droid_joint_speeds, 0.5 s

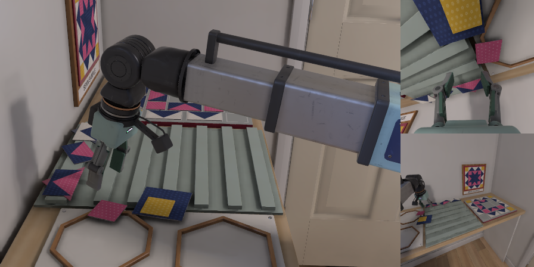R joints -21 95 112 112 -2 -80 6, 743 259 60, 25 6 -97, -26 97 -1, 58. Torso joints 546. Base. Camera 141 730 510, 57 -70 -44, -76 -65 4

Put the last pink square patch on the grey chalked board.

[-0.07, -0.03, -0.011, -0.011, 0.03, 0.03, -0.06, 0.40, 0.000, 0.000, 0.000, 0.000]
